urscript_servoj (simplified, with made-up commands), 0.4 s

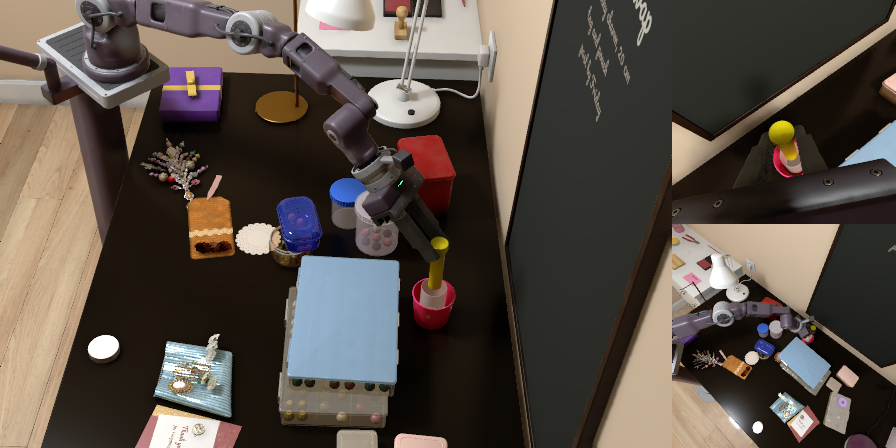R joints -18 77 -24 32 43 32 155, 835 140 176, 65 23 -72, 32 -95 0, 29. Camera 1515 -739 1278, -52 50 -69, 68 73 1
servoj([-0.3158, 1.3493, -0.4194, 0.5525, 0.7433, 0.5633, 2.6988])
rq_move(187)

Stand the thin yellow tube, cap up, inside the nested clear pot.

servoj([-0.3020, 1.4773, -0.3966, 0.4871, 0.7435, 0.4907, 2.6902])
rq_move(199)
